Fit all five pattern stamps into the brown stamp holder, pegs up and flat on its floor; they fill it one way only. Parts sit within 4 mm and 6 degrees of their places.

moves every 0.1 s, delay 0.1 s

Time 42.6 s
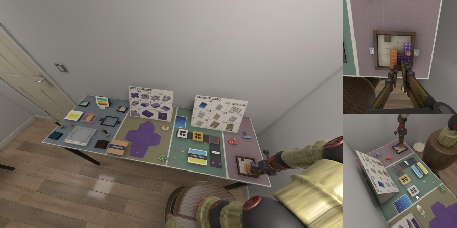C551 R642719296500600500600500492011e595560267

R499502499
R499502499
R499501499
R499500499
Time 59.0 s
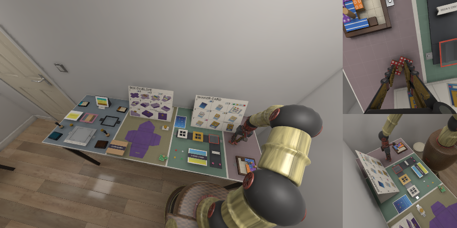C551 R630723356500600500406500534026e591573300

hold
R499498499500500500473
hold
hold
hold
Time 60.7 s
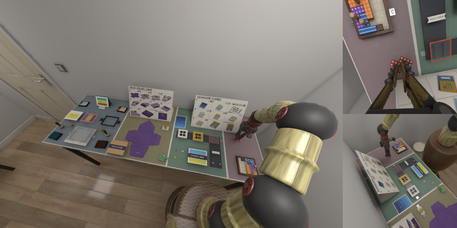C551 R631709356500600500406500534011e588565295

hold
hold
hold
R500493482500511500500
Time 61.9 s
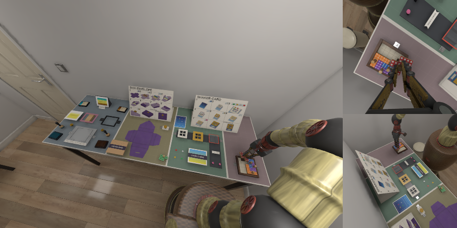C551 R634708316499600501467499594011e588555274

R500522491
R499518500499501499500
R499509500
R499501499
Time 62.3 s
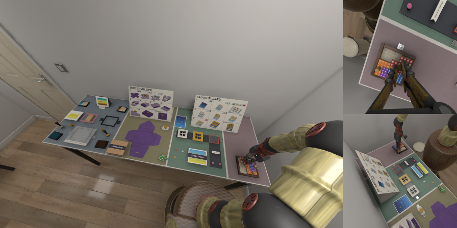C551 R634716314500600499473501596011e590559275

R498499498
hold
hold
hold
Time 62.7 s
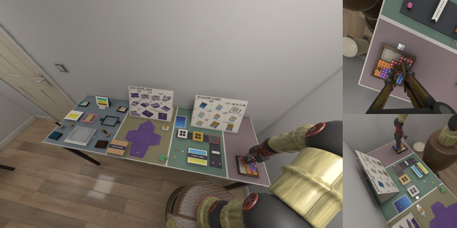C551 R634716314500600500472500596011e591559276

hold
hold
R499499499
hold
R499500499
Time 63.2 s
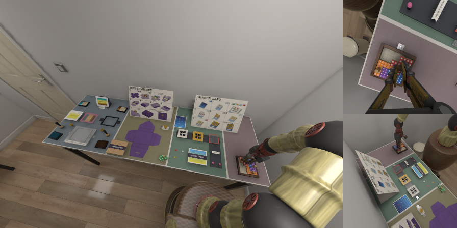C551 R634717314500600500472500596011e591559276

R499500500
R499501500
R499501499
R499501499
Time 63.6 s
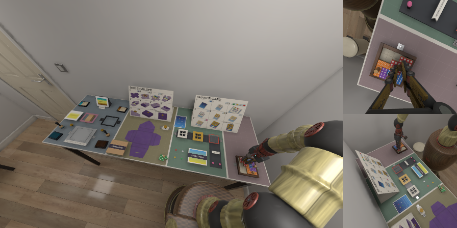C551 R634717314500600500472500596011e591560276

R499501499
R499502499
R499503499
R499503499
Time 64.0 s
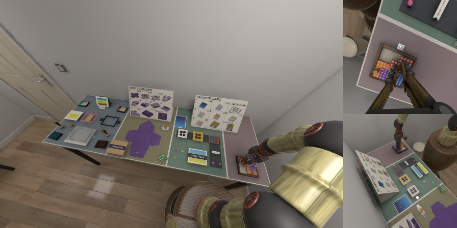C551 R634719314500600500472500596011e592561277

R499502499
R499502499
R499501499
R498501499
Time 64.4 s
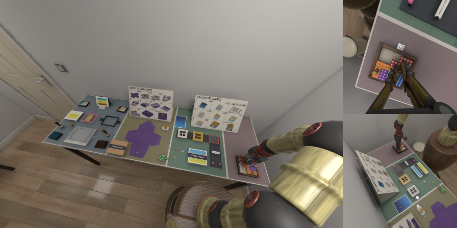C551 R634720314500600500472500596011e593561277

R498501499
hold
R499498499
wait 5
R499498500500501500500
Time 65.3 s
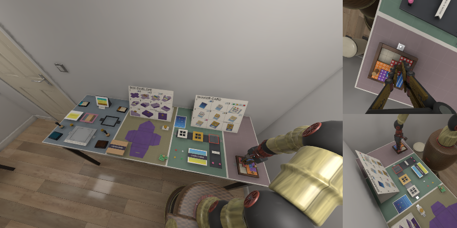C551 R634721314500600500472500596011e593562278

R499498500500501500510
R500498500500500500508
hold
R499498499
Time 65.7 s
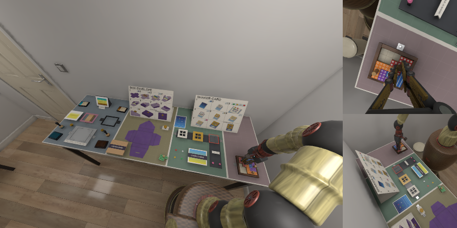C551 R634721314500600500473500596011e593562278

hold
hold
R499496499501500500517
R499481499
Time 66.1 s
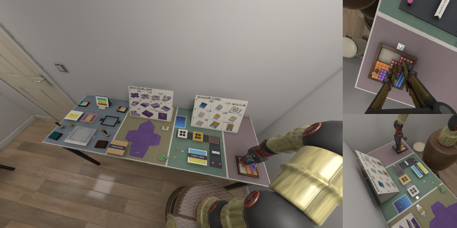C551 R634721314500600500473500596020e593562278

R496464500
R486452504
R472452508499501500500
R458462513
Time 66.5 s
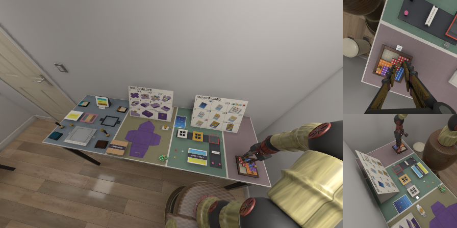C551 R629704316500600500473500596030e582551271

R448475517
R443487519500500501500
R442494520
R440498519
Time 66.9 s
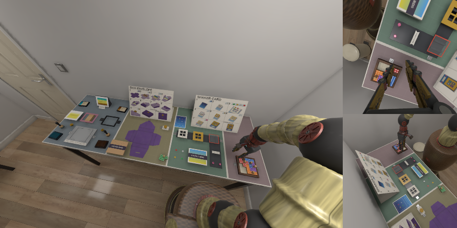C551 R607697323501600500474501597036e569546269

R440499519
R439499517
R439499515501501502500
R438499512
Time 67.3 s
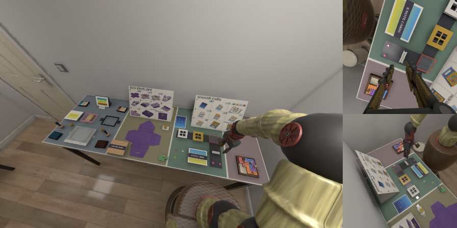C551 R586697329502600499474501597036e562545269

R438499510
R438499507
R438499505
R438499502500501502500
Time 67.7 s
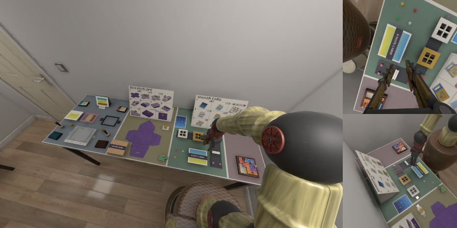C551 R561697333502600500475501597036e553544270

R437499499
R438500496
R438499494
R438499491
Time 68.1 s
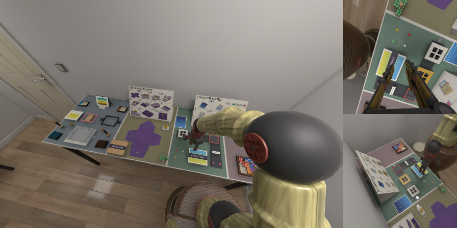C551 R535697332502600500476501597036e545544270

R438499489
R439500488500501502500
R439501487
R441506487
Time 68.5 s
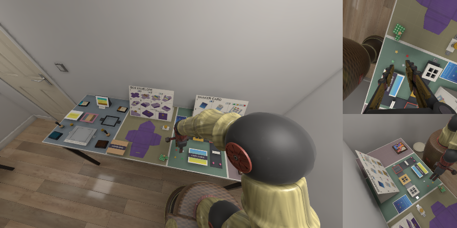C551 R510697328502600500476500597036e536544269

R444512488
R453521490
R464527492
R479529495
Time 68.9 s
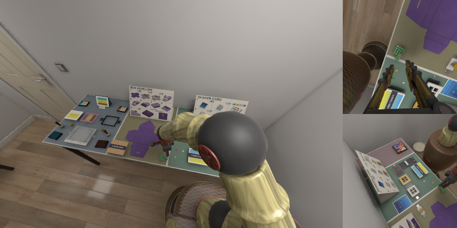C551 R488705324502600500476500597036e523550275

R491526497500501502500
R497516498
hold
hold
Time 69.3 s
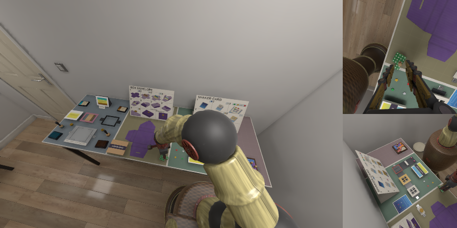C551 R485713323501600500477500597036e519554278

hold
hold
hold
R502499499
R503499499
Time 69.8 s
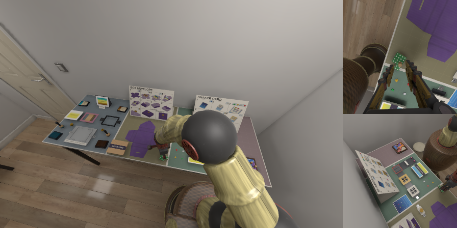C551 R485713323500600500477500597036e519554278

R502499499
hold
hold
R501511499500500500490
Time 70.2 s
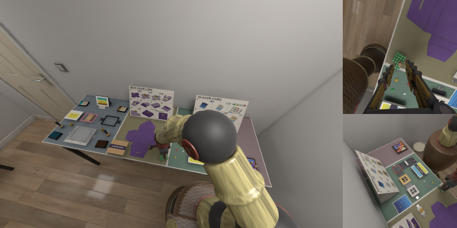C551 R486713323500600500477500597036e519554279

R501522499
R501525499
R500517501
R502509498
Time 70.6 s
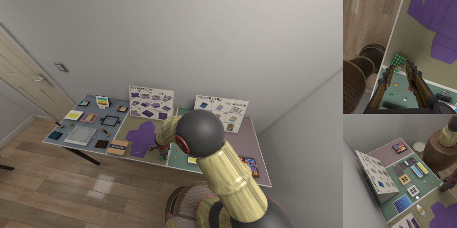C551 R486721323500600499477501597036e516559283

hold
hold
R500498499501500500474
hold
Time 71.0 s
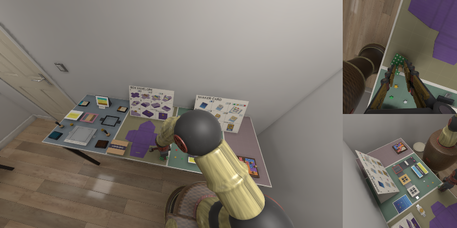C551 R486723323500600500477500597023e515560284

hold
R501498499
hold
hold
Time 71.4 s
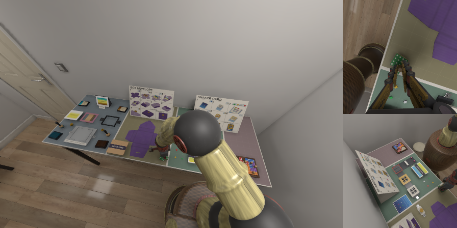C551 R486723323500600500477500597012e515560284

R501496499
R501488499
R501478499
R501467499
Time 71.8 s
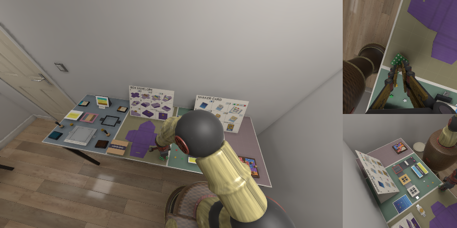C551 R486720323500600501477499597011e516559283

R501463498
R500473499
R501489499
hold
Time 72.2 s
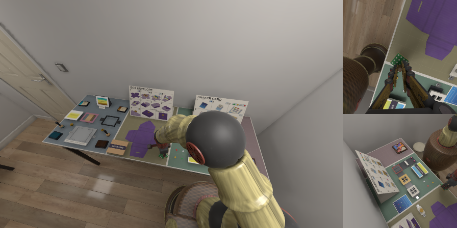C551 R485709323500600501477499597011e520552277

R500499500
R501495499500499500500
R507481499500494500500
R515466500500488500500
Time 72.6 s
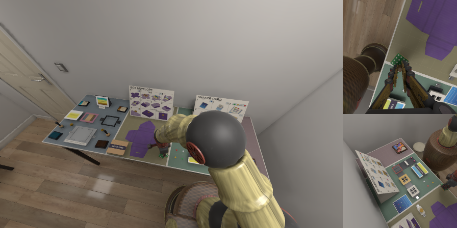C551 R486708323500600500476500597011e521552276

R532461503500483500500
R548467505500480500500
R559479507500479500500
R563489507500479499500
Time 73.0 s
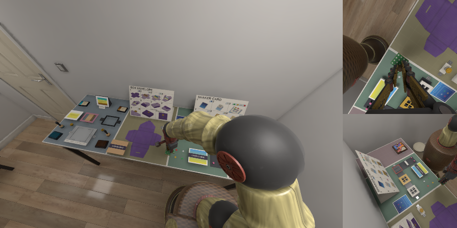C551 R500694325499600500452499588011e532544268

R564496508500479498500
R564498508500479497500
R565499505500479498500
R566499503501479498500
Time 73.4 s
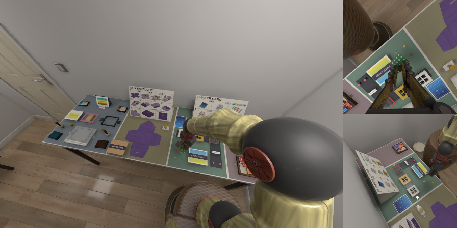C551 R526692329499600499428500570011e541542265

R566499500501479498500
R566499496501479498500
R566499493500479498500
R565499491500479498500e517502499
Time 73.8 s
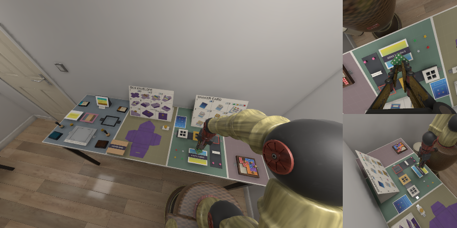C551 R552692329498600500411498545011e549541264

R565499488500479497500e516502498
R564499484500479497500e516502498
R564499481500479498500e517501499
R563500478500479498500e518502500
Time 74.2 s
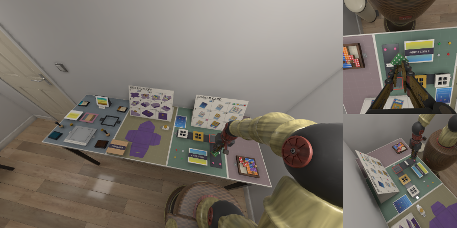C551 R578692324499600500401499516011e556541262

R562500476500479498500e518502499
R561500474499479498500e519503500
R560502473499479498500
R559506473499479498500
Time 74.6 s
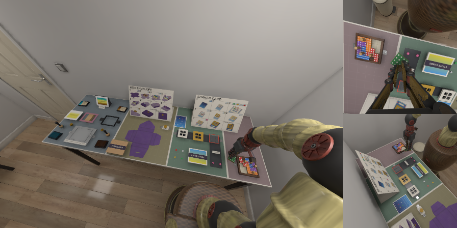C551 R606692314498600501402499482011e566542261

R555516475499479498500
R548527478499480498500
R534536484499482498500
R519539490500485498500
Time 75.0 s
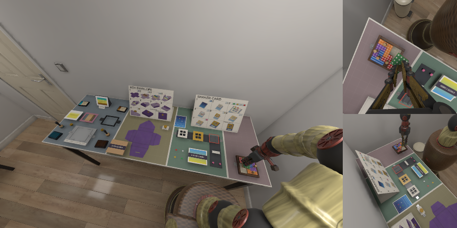C551 R624700306499600500409499458011e576546264

R507536495500491498500
R501528498
R499518499
R498509499
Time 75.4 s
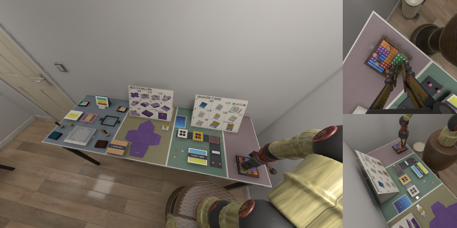C551 R627714304500600500414500449011e586553270

R499503499
hold
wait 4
R498498499
hold
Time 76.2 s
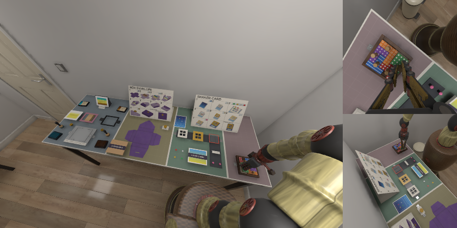C551 R627716304500600500414500449011e587555271

hold
hold
R499499499500499500500
R499500499
R499500499500499500500
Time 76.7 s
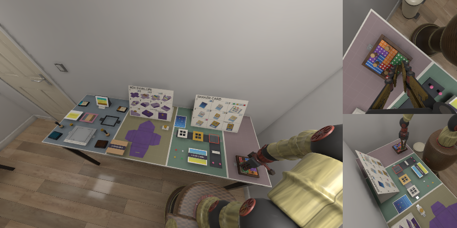C551 R627716304500600500414500448011e587555271

R499500499
R499500499
R499501499
R499502499
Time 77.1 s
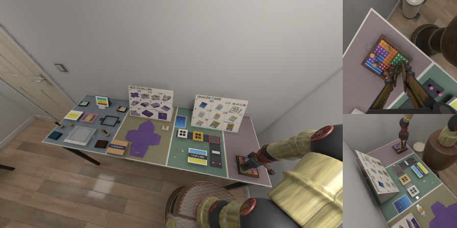C551 R627717304500600500415500447011e588556272

R499502499
R499502499
R499502499
R499502499
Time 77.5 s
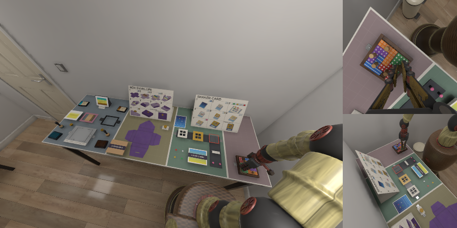C551 R627718304500600500415500447011e589556272

R499502499
R499502499
R499502499
R499501500
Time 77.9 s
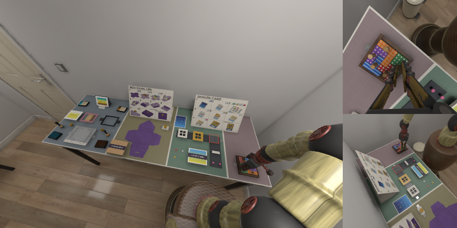C551 R627720304500600500415500447011e589557273

R499501499
hold
R499498499
hold
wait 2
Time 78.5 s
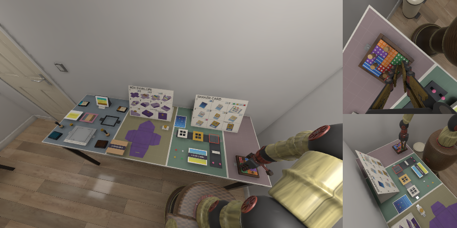C551 R627720304500600500415500447011e590558273

hold
hold
R498499499500500500510
R498499499500500500508
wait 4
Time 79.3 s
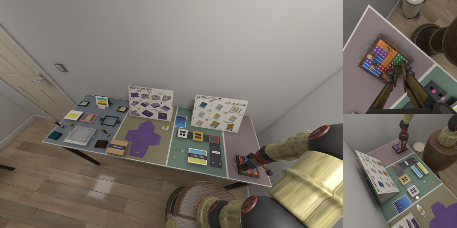C551 R627720304500600500415500447013e590558273

R499497499500500500540
R499483499500500500540
R499465499500500500540
R500452500501500499540
